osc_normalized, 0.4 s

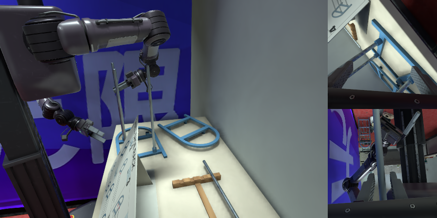R 304 68 315, -89 25 -38, -27 -96 0, 28. L 185 27 100, 62 -61 -48, 13 69 -71, 110. Base. Camera 47 -797 579, 48 78 -40, 84 -54 -5

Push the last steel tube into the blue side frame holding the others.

[-0.001, -0.010, -0.003, 0.000, 0.000, 0.000, 0.49, 0.000, 0.000, 0.000, 0.000, 0.000, 0.000, -1.00, 0.000, 0.000, 0.000]
